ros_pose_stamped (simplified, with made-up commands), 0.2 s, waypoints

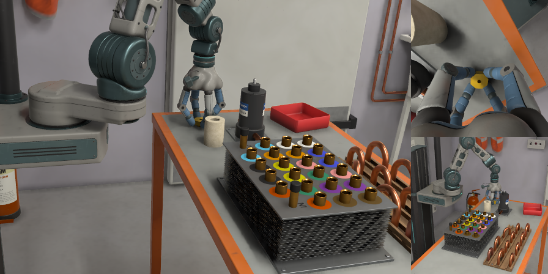R 449 103 20, 0 0 -100, -8 100 0, 32, tips 0 -26 157, 25 0 157, 0 25 157, -25 0 157. Base. Camera 44 -1222 531, 28 88 -38, 96 -28 6
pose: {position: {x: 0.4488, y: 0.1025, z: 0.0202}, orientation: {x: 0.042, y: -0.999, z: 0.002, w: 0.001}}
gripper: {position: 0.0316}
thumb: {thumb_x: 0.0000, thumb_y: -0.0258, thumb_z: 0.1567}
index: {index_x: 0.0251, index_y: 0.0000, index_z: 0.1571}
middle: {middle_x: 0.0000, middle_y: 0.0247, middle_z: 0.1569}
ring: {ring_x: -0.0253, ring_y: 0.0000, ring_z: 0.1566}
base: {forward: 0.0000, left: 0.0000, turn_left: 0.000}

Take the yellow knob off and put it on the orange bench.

pose: {position: {x: 0.4488, y: 0.1025, z: 0.0203}, orientation: {x: 0.033, y: -0.999, z: 0.002, w: 0.001}}
gripper: {position: 0.0186}
thumb: {thumb_x: 0.0000, thumb_y: -0.0264, thumb_z: 0.1567}
index: {index_x: 0.0267, index_y: 0.0000, index_z: 0.1572}
middle: {middle_x: 0.0000, middle_y: 0.0258, middle_z: 0.1565}
ring: {ring_x: -0.0258, ring_y: 0.0000, ring_z: 0.1566}
base: {forward: 0.0001, left: 0.0000, turn_left: 0.000}
